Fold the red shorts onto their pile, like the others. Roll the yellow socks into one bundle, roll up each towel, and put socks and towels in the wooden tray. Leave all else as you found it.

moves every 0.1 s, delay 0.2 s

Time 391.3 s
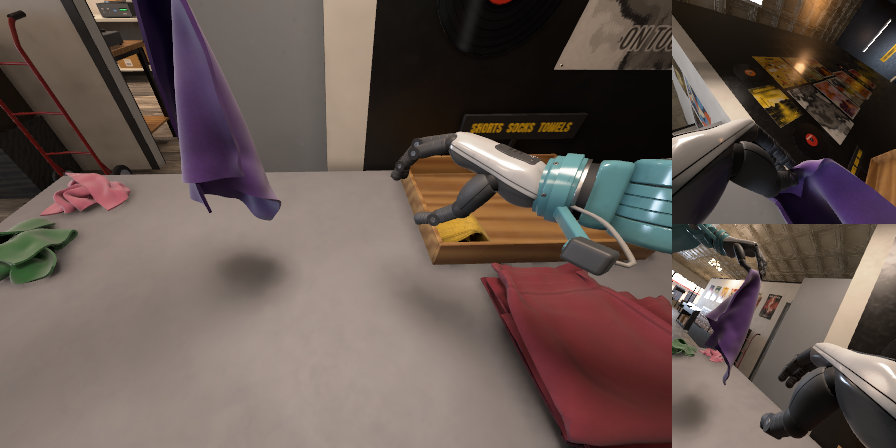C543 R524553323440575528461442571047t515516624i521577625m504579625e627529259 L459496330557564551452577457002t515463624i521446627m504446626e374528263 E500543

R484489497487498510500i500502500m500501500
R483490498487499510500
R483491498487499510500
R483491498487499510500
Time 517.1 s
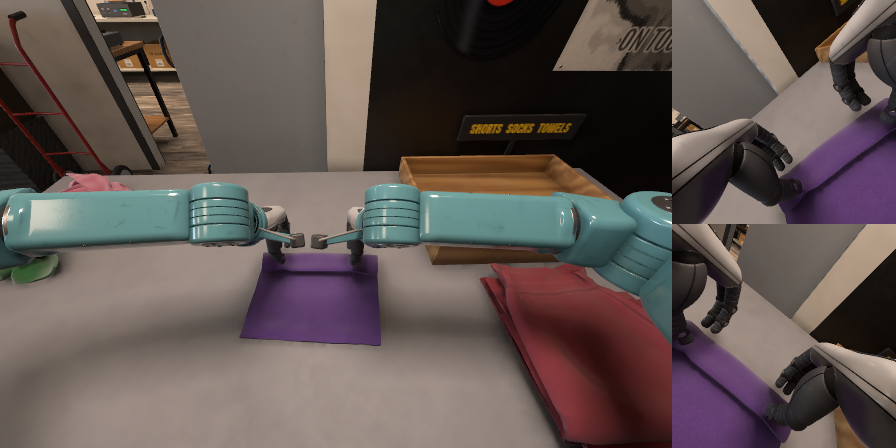C543 R508601340491600498500502600024t515527624i521566625m504567625e583552300 L472601340509600498500498400024t515473624i521433625m504434625e400545293 E500543

R500505510491500501500 L500506511491500500500
R501503506495500500500 L500503505495500500500
R500501502 L500501501e500497500
hold
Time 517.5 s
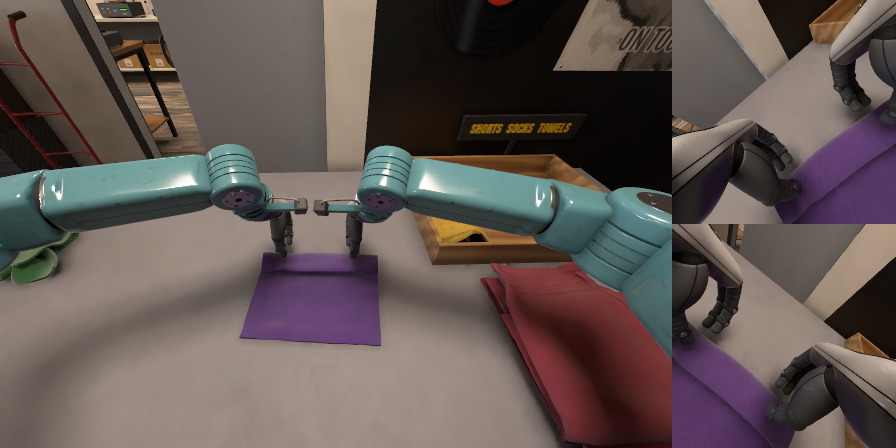C543 R508603344490598481500519598024t515527624i521566625m504567625e581552300 L473603345509598481500481402024t515473624i521433625m504434625e404545295 E500543

hold
R500503500 L499502501499500500500
R500505500499501500500 L499505501498501499500
R499508501498502500500 L499507501498502499500
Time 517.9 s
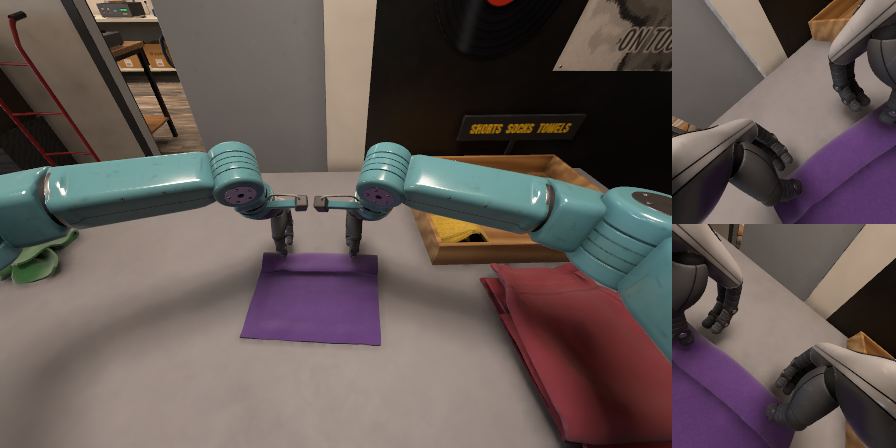C543 R508603345491597479500521598024t515527624i521566625m504567625e580552301 L473603346509598480500480402024t515473624i521433625m504434625e404545295 E500543

R499509501498502501500 L499508501498502499500
R500510500e499502500 L499509501
R500510500499501500500 L500510500499501500500
R500509500 L500510499
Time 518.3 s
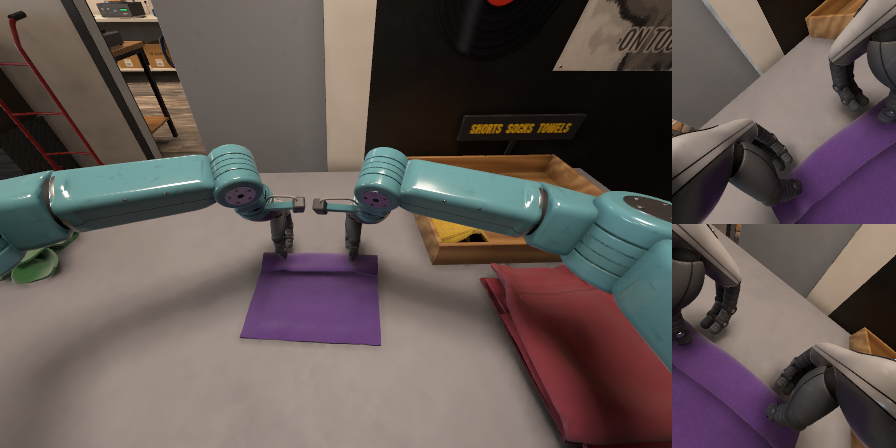C543 R507606345490597477502523597024t515527624i521566625m504567625e579554301 L472606346509597477498477403024t515473624i521433625m504434625e404546295 E500543

R500510500 L500510499
R500508500 L500508500
R500506499 L500506500
hold
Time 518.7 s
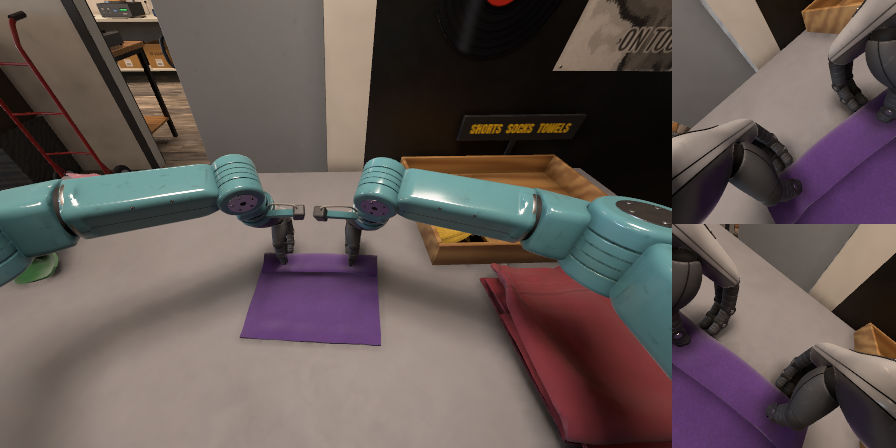C543 R507610345490597476503524597024t515527624i521566625m504567625e579555300 L472610346509597475497476403024t515473624i521433625m504434625e404549295 E500543

hold
hold
R500501500497500500500t500505500i500495500m500495500 L500501499497500500500t500495500i500505500m500505500
R500501499493500500500i500490500 L500501499493500500500
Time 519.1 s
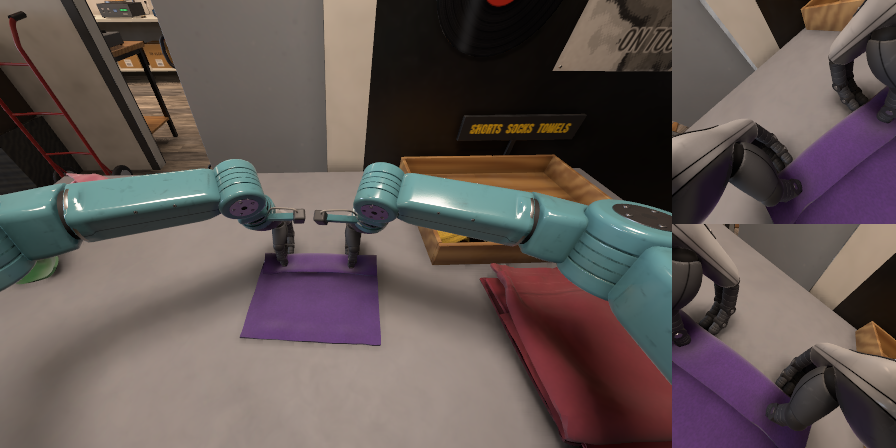C543 R507612345490597477503524597024t515527624i521566625m504567625e579556300 L472611346509597476497476403024t515473624i521433625m504434625e404549295 E500543

R500501499492500500500i500496500m500495500 L500501500492500501500t500495500i500505500m500506500
R500501499492500500500t500504500i500495500m500494500 L500501499492500501500t500495500i500505500m500506500
R500501499492500500500t500505500i500496500 L500501499492500500500t500494500i500506500
R500501499492500501500t500506500 L500501499492500500500t500497499i500502499m500502499
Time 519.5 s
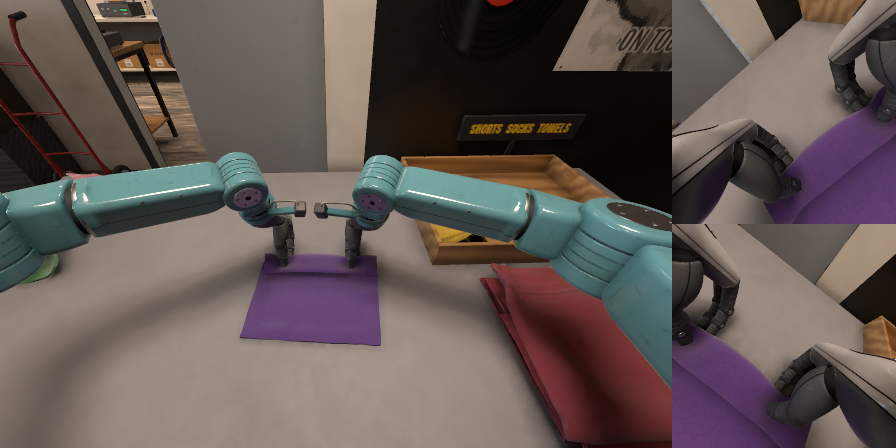C543 R507612344490593466503535594016t515530625i521561626m504561626e576556301 L472612345508593465497465406016t515469625i521438626m504439626e407549297 E500543

R500501499492500501500t500502499 L500501499492500500500t501485496i500509497m501506497
R500501499493500500500t501513496i500491497m501494498 L500501498492500500500t502477491i499514494m501509496
R500501499496500500500t502522492i499485494m501491496 Lt502477492i499514495m501509497
Lt502484494i499510496m500506498
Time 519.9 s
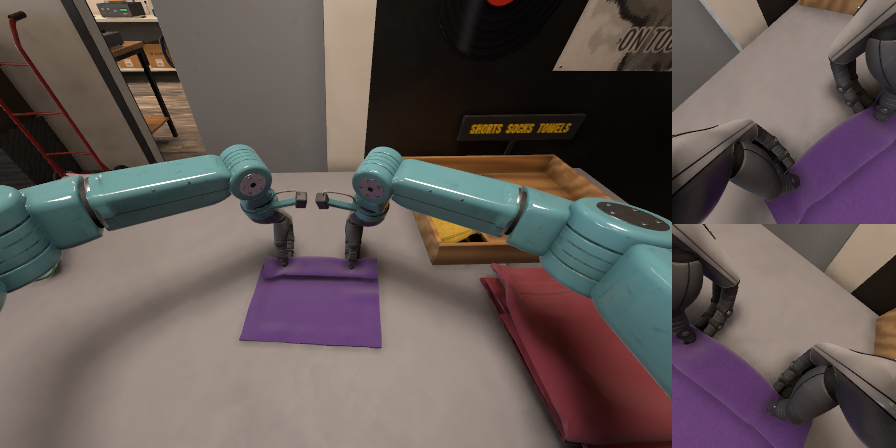C543 R507612343489589456503544590012t515532625i521558626m504558626e574556301 L472612344509589455497455411005t516463624i521444624m504442625e409550298 E500543

Rt501514496i499491497m500495498 Lt501487495i500509497m500504499
Rt501511496i500493497m500496498 Lt501489496i500507498m500503499
Rt501510497i500493498m500497499 Lt501491497i500506498m500502499
Rt501508498i500494498 Lt500493498i499504499
R500499500t500505499i500496499m500498499 Lt500497499i499502499m500501500
R500496500502500500500t500504499i500497499 L500497500503500500500t500498499
R499493500506500500500t500503499i500497499m500498499 L500493500506500500500t500499500i500501500m500500501e493492498
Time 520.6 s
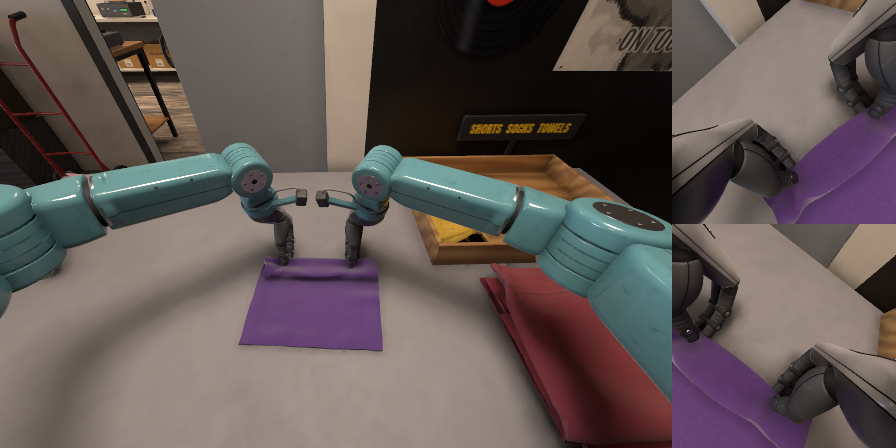C543 R507612343489588454503546589003t515537624i521554625m504555625e573556302 L472612344509588453497453412001t516461624i521445625m504446624e411550298 E500543

R499489501510500499500t500502500i500498500m500498500 L500489500510500500500t500499500
R500487501513500499500t500501500 L501487501513500500500
R500487502514500500500e511490499 L500487502514501500500t500499500
R500489504515500500500 L500489504515501500500
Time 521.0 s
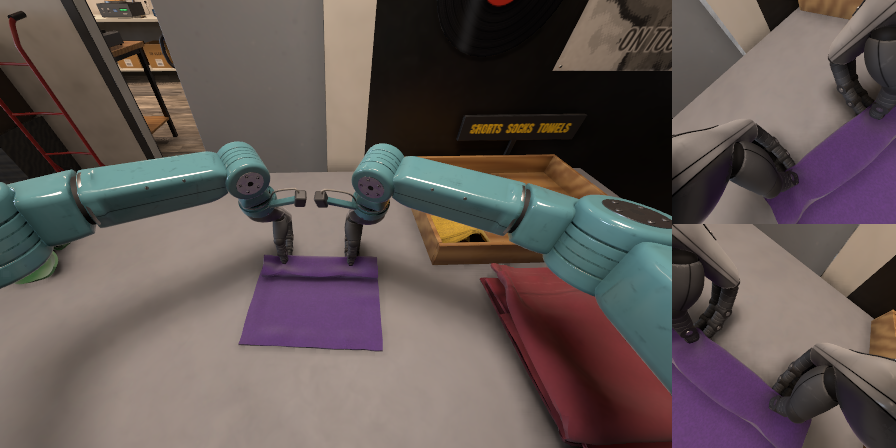C543 R507608343490593464503536593004t515536624i521555626m504555626e577554301 L472608344509593464497464407003t515462624i521444625m504445626e406546296 E500543

R500490505515500499500 L500490506515500500500i500501500
R500491506514500499500 L500492507515500499500
R500493507514500500500 L500493508515500499500
R500495508515500500500 L500495508514500499500
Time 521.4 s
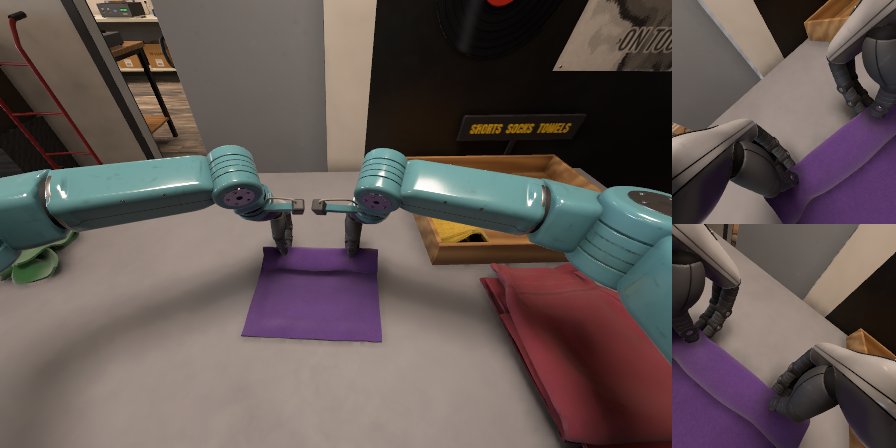C543 R507604345490598483503517598004t515536624i521555626m504555626e580552301 L472604347508598482496482402003t515462624i521444625m504445626e403545295 E500543

R500497507515500499500 L500496507514500499500
R500499507515500499500 L500498507515500500500
R500500507515500500500 L500500507515500500500e496506497
R500501507514500500500 L500501507515500499500e497507497
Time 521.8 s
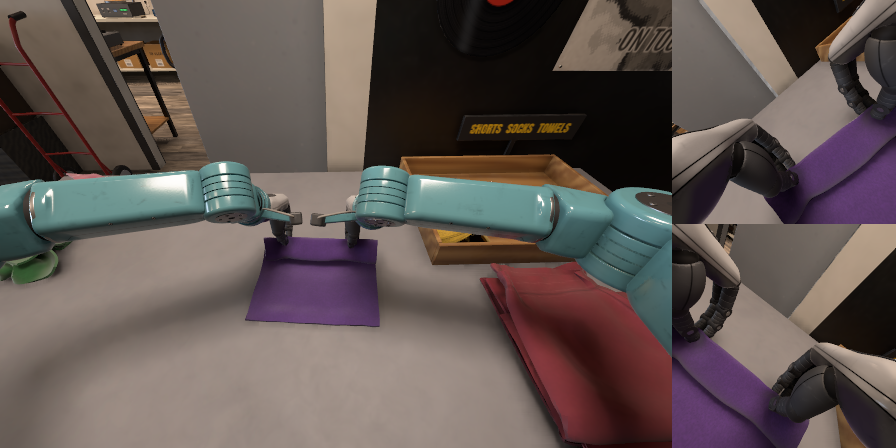C543 R507602350491599508503493600004t515536624i521555626m504555626e582553300 L472601351510599507496507400003t515462624i521444626m504445626e400547293 E500543

R500501507514500499500 L500501507515500499500
R500501506515500499500e499505500 L499502507515500500500
R500501505515500500500 L499502505515499500500
R500501503515500500500 L500502503515500499500
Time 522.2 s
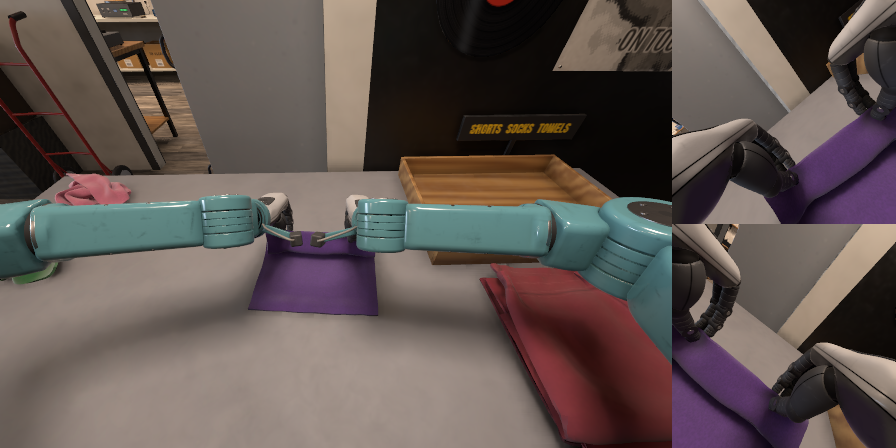C543 R507602354492595529503471596004t515536624i521554626m504555626e582555300 L472602355510595529496529404003t515462624i521444626m504445626e398552291 E500543

R500502498515500499500 L500501498515500499500
R499502492514500499500 L500501492514500500500
R500501487513500500500 L500501487513500500500e497511494
R500502484511500500500 L500502484511500499500
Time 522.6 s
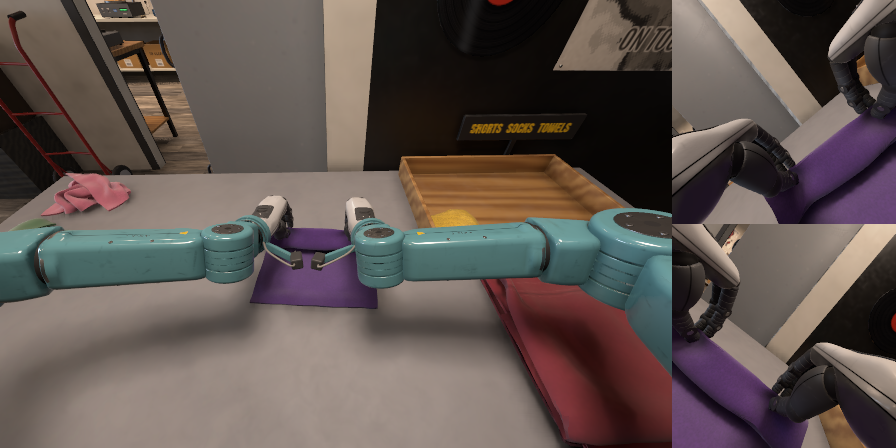C543 R507602355492587550503450587004t515536624i521554626m504555626e582560298 L472602356511586549497550413003t515462624i521444626m504445626e397558289 E500543

R500503483509500500500 L500503483509500499500
R499505483508501500500e496508499 L500505484508500500500
R500507485507501499500 L500506486507500500500
R500509486505500499500 L500509486506500500500
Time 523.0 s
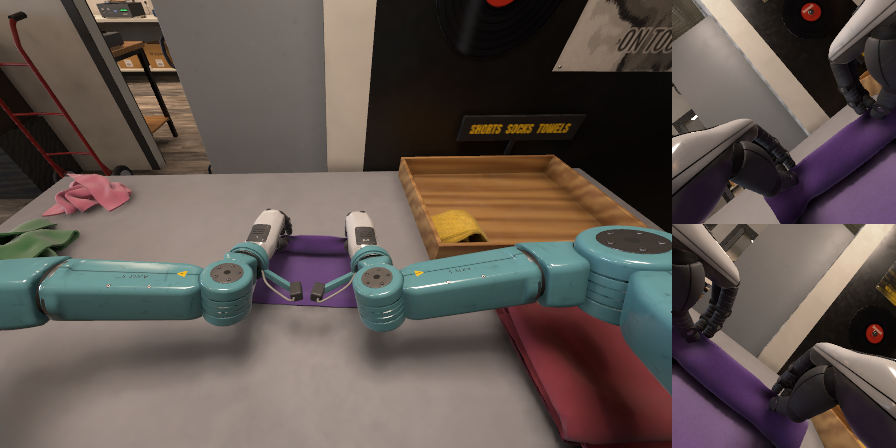C543 R507603348492578562503438578004t515536624i521554626m504555626e582564297 L472603350512578562497563422003t515462624i521444626m504445626e396564286 E500543

R500510487504500500500 L500511486505500500500
R500510488504500500500 L500510488504500500500
R500510491503500499500 L500509491
R500507494502500500500 L500507494502500500500e502504500
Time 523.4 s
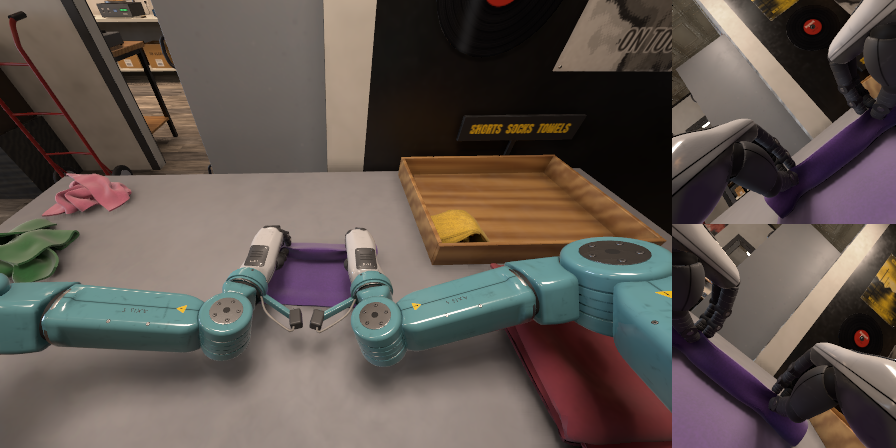C543 R507605343493573568503432573004t515536624i521554626m504555626e581568296 L472606345512572568497569427003t515462624i521444626m504445626e396568285 E500543

R500504497 L500504497
hold
hold
R501501498500500499500 L500501498
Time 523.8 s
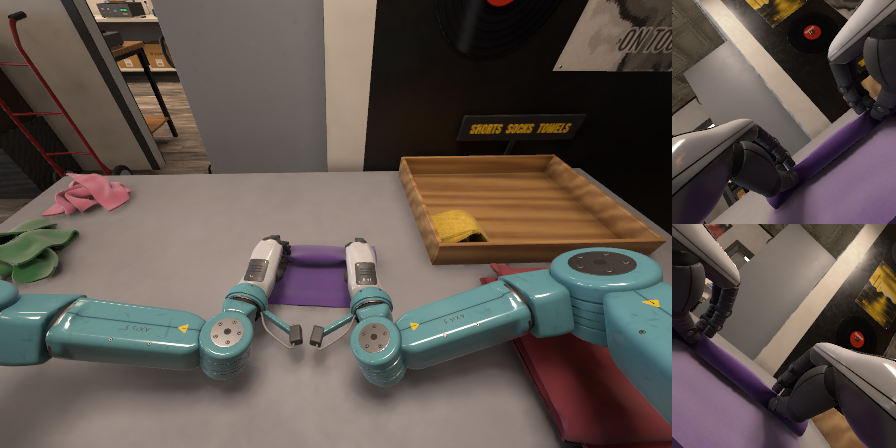C543 R507608340493571570503430571004t515536624i521554626m504555625e580571296 L472608342512570570497571430003t515462624i521444626m504445626e396570284 E500543

R501501495 L500501495
R500501493 L500500493499499500500
R500500494 L500500493
R500500496
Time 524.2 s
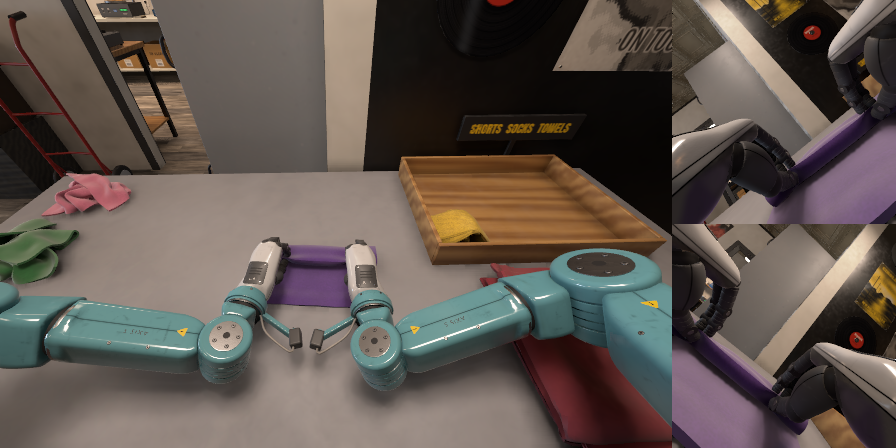C543 R507608339493571571502429571004t515536624i521554626m504555625e580571295 L472608340512570570497571429003t515462624i521444626m504445626e396570284 E500543

Re499498502
L500500500
hold
Lt500499500
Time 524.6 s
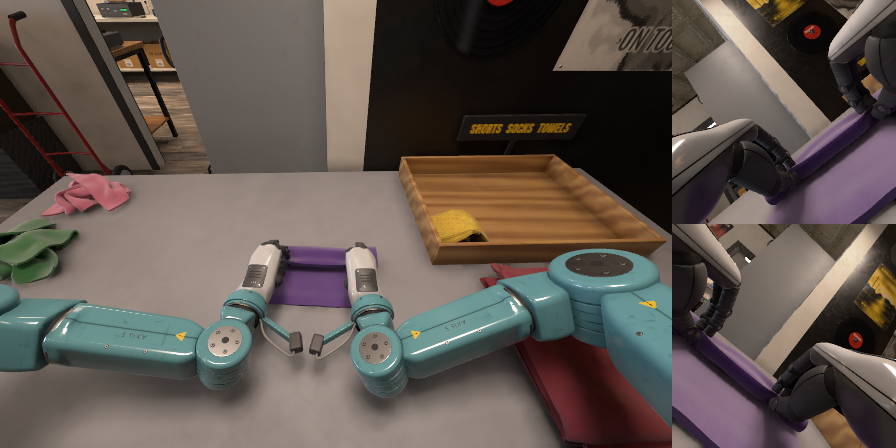C543 R507608337493571571502429571004t515536624i521554626m504555625e580571295 L472608339511571570498570429003t515462624i521444626m504445626e396571283 E500543

R500498500t500499500i500501500m500502500 L500498499t500502500i500499500m500498500
R500497499t500496500i500506500m500506500 L500497499t500505500i500495500m500494500
R501497499t500494500i500509500m500509500 Lt500508500i500492500m500491500
Ri500508500 L500499500
hold
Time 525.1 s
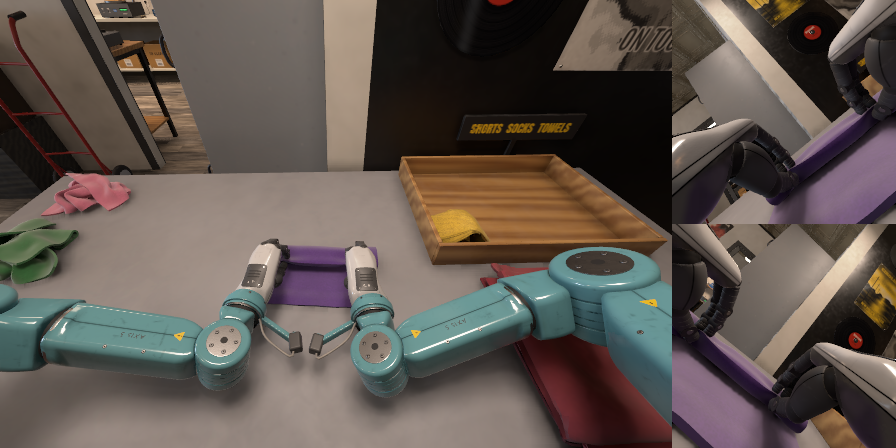C543 R507607337493571570502430571007t515534625i521556626m504557625e579570296 L472607338511571570498570429007t515464624i521443625m504443626e396570283 E500543

Rm500502500
hold
hold
R500499495 L500499494
R500498489 L500498489
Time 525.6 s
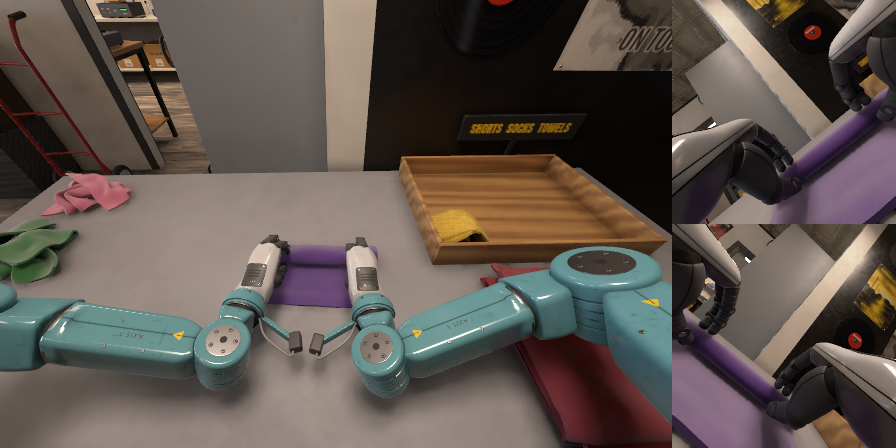C543 R507607337493571570502429571020t515530624i521564626m504564625e580570296 L472607338511571570498570429020t515471624i521436626m504436626e396570283 E500543

R500496487498500500500 L500496487498500500500e498497499
R499495488496500500500 L500495488496500500500e498494501
R500493491493500500500 L500493491493500500500
R500492493491500500500 L500492493490500500500
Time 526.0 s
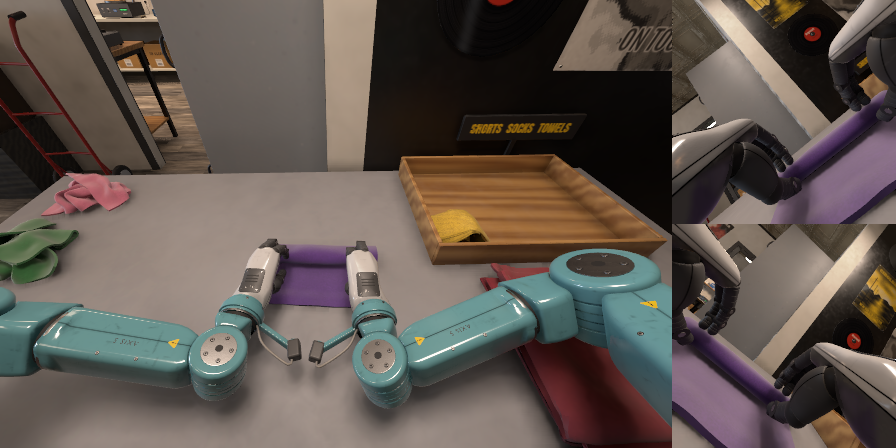C543 R507606333493571570502430572020t515530625i521564626m504565625e580571295 L472606335512572569498569428020t515471624i521436626m504436626e395570283 E500543

R500494496493500500500
L501498499498500500500
L500500500
hold
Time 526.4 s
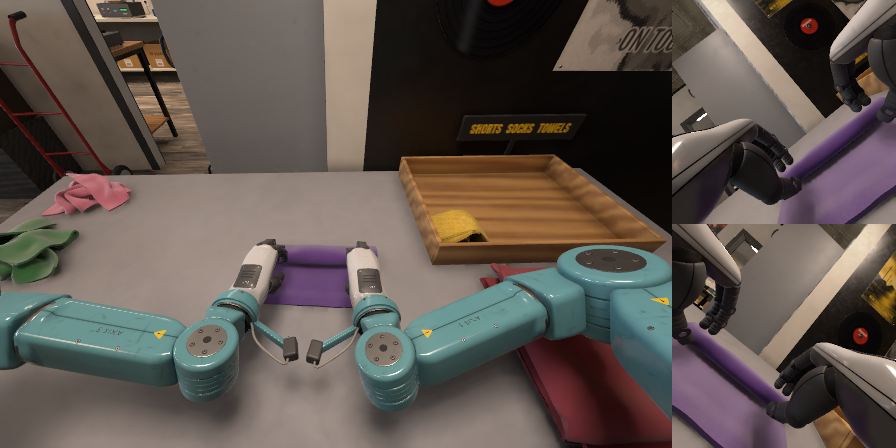C543 R507604330493578562502438579020t515530625i521564626m504565625e581569296 L472604331512578561498562421020t515471624i521436626m504436626e394567283 E500543

Rt500498500i500502500m500501500 L500500500499500500500t500502500i500498500m500498500
R500497502497500500500t500496500i500504500m500504500 L500497502496500500500t500504500i500496500m500496500
R500494505493500500500e503490503 L500493504493500500500
R500490507488500501500e505486504 L500490506489501500500
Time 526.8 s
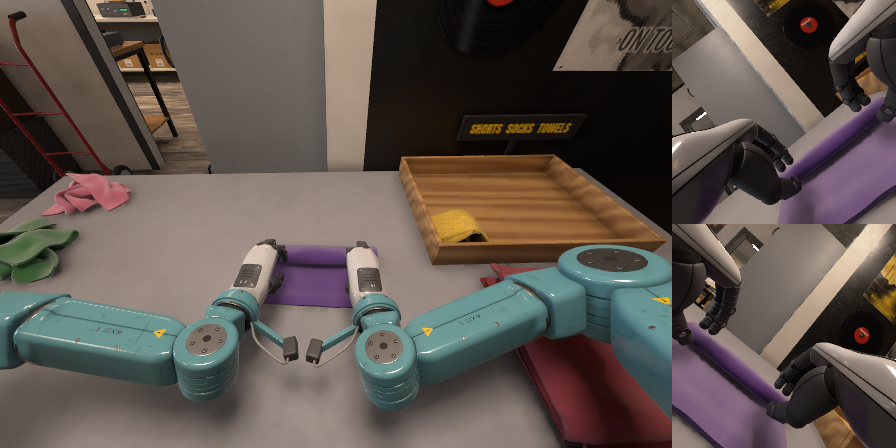C543 R507604330493579561502439579022t515529625i521565626m504565625e581569296 L472604331512579560498560420022t515472624i521435626m504435626e394567284 E500543

R500488509485500501500e506485503 L500488508486501501500
R500489510484500501500e506486502 L500489510484500501500
R500491511484500501500e505487502 L501491510483500501500
R501495512483500501500e503489502 L500495511483500500500
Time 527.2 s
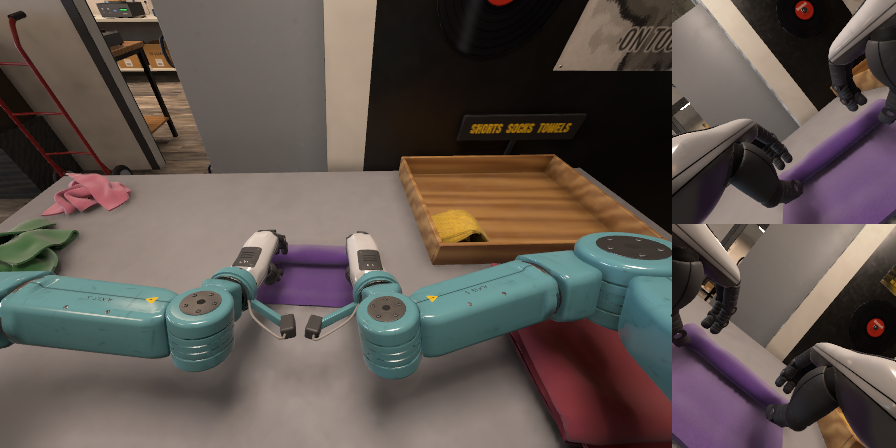C543 R507600332493587548503452588028t515526625i521568626m504568626e583564297 L472600333511587547497548412028t515474624i521432626m504432626e393561285 E500543

R501497513483500501500e502490502 L500498512484500500500
R500499514484500501500e500491502 L500500513484500501500
R500500515484500500500 L500500515483500501500
R500501516484500500500 L500501516483500500500
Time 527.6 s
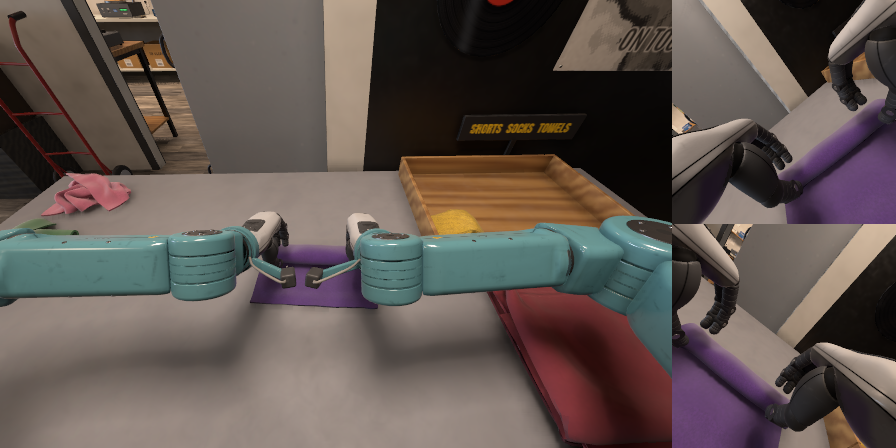C543 R507598336491597525503476597028t515526625i521568626m504569626e584559298 L472598337511596525497525403028t515475624i521432626m504432626e394553288 E500543

R500503517484500501500 L500502517484500500500
R500504518484500501500 L500504518484500500500
R500506518484500501500 L500506518484500500500
R500506515487500501500 L500506515487500500500e515495509
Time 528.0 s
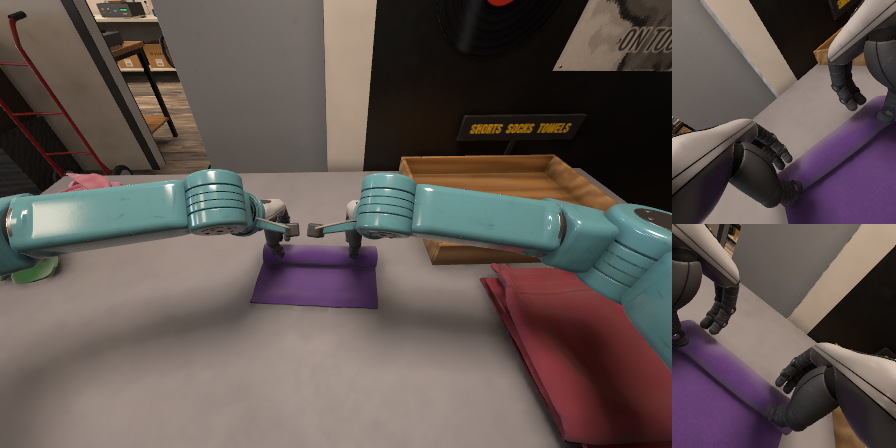C543 R507599343491600497503503600028t515526625i521568626m504569626e581556300 L472599344510599497497497400028t515475624i521432626m504432626e400549292 E500543

R500505511491500501500 L501505511491500500500
R501502505496500500500 L500503506
L499501502499500501500
R500500500 L500500500
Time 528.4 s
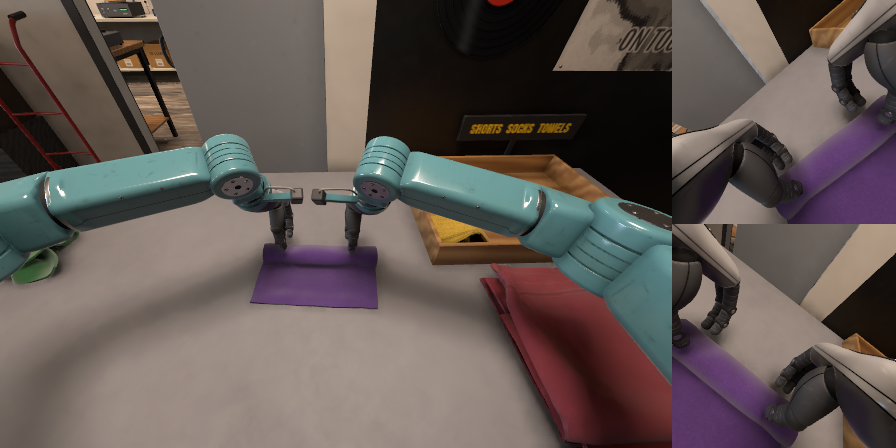C543 R507601348490598480503520598028t515526625i521568626m504569626e577556301 L472601349510598480497480402028t515475624i521432626m504432626e404548295 E500543

L501500500500500500500
R500501501 L500501500
R500502502498500500500 L500502501498500500500
R500503503495500500500 L500503503496500500500
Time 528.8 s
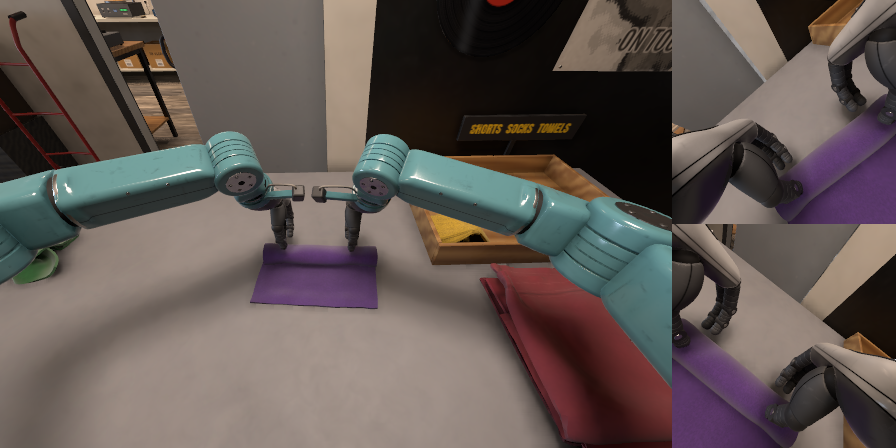C543 R507602348490597480503521598028t515526625i521568626m504569626e577556301 L472602350509597479497479402028t515475624i521432626m504432626e405548296 E500543

R500505504493500500500 L500505505493500500500
R499507505492500500500 L499508505492500500500
R499508505492500501500 L499509505492500500500
R500509503493500501500 L499509504493500501500
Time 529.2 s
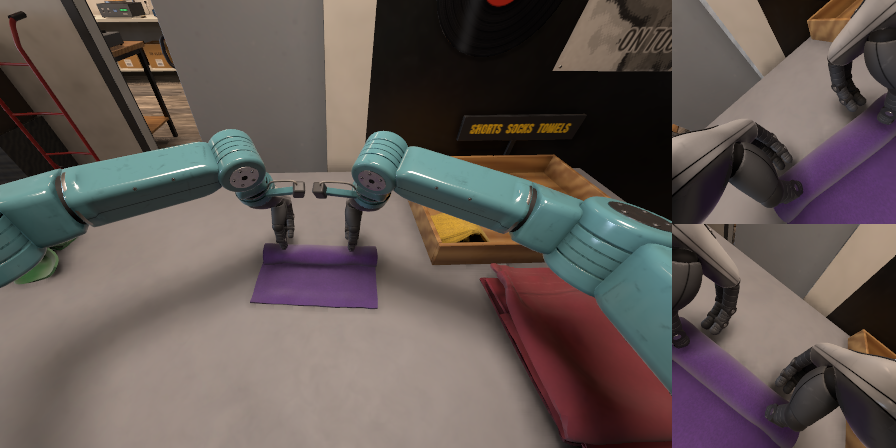C543 R507603349490596474503527596028t515526625i521568626m504569626e575556301 L472603351509596473497473404028t515475624i521432626m504432626e407548297 E500543

R500509502495501500500 L501508502494500501500
R500509501496501500500 L500509501496500500500
R500509500497500500500 L500509500497500500500
R500509500498500500500 L500509500498500500500
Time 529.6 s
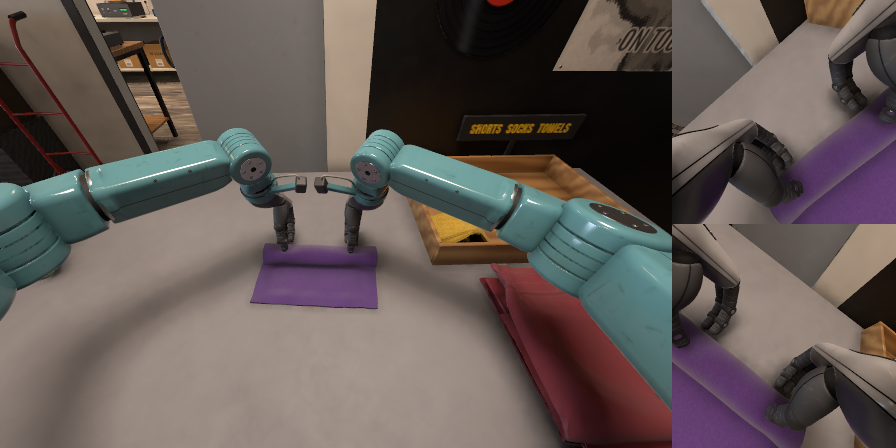C543 R507607351489593464503537593028t515526625i521568626m504569626e571557302 L472607352508592463497463407028t515475624i521432626m504432626e412550298 E500543

R500508499499500500500 L500507499
R500506499 L500505499
hold
L500503500
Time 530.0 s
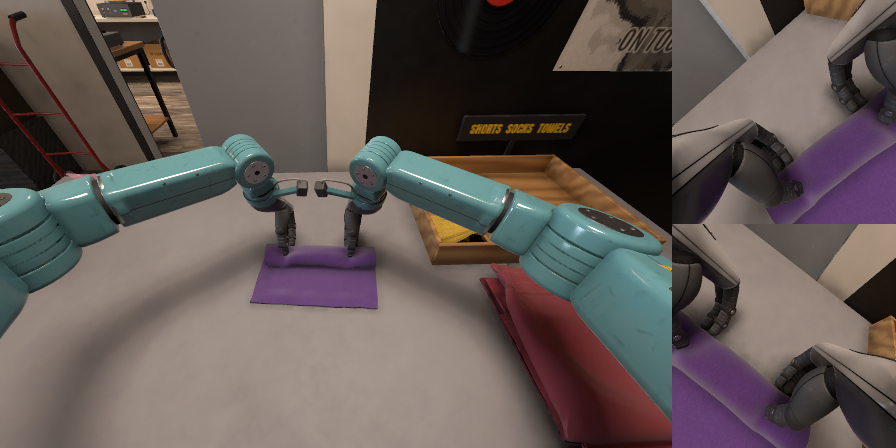C543 R507610350489591460504540592028t515526625i521568626m504569626e570559302 L472610352509591460497460408028t515475624i521432626m504432626e413552299 E500543

hold
hold
R500501500497500500500t499504500i500495500m500497500 L499502499497500500500t499496500i500503500m500504500
R500502499494500500500t499506500i500493500m500494500 L500503499494500500500t499494500i500506500m500506500
